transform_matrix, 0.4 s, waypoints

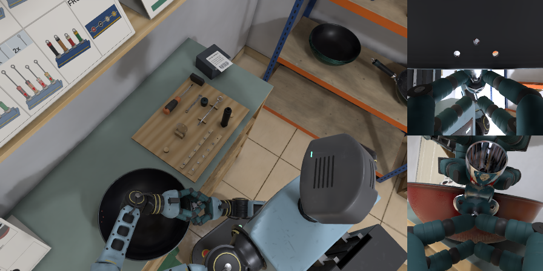R 283 176 48, 47 83 32, 83 -53 15, 0, tips 19 -8 109, 19 8 109, -19 6 110, -19 -7 114. L 262 147 120, -44 -79 -42, 87 -49 1, 16, tips 19 17 132, 19 -16 131, -19 -11 131, -19 11 131. Base. Camera 105 348 1090, 32 -34 -88, -60 -80 9
right matrix: -0.293 0.835 0.466 0.283 -0.192 -0.529 0.827 0.176 0.937 0.152 0.315 0.048; gripper: 0.000; thumb: 0.019 -0.008 0.109; index: 0.019 0.008 0.109; middle: -0.019 0.006 0.110; ring: -0.019 -0.007 0.114
left matrix: 0.213 0.871 -0.444 0.262 0.358 -0.492 -0.794 0.147 -0.909 0.010 -0.416 0.120; gripper: 0.016; thumb: 0.019 0.017 0.132; index: 0.019 -0.016 0.131; middle: -0.019 -0.011 0.131; ring: -0.019 0.011 0.131
base: 0.000 0.000 0.000

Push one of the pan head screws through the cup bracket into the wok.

right matrix: -0.292 0.835 0.466 0.286 -0.192 -0.529 0.827 0.181 0.937 0.152 0.315 0.051; thumb: 0.019 -0.004 0.107; index: 0.019 0.002 0.105; middle: -0.019 0.004 0.110; ring: -0.019 -0.004 0.113
left matrix: 0.213 0.871 -0.444 0.262 0.358 -0.492 -0.794 0.147 -0.909 0.010 -0.417 0.120; gripper: 0.002; thumb: 0.018 0.013 0.131; index: 0.019 -0.009 0.129
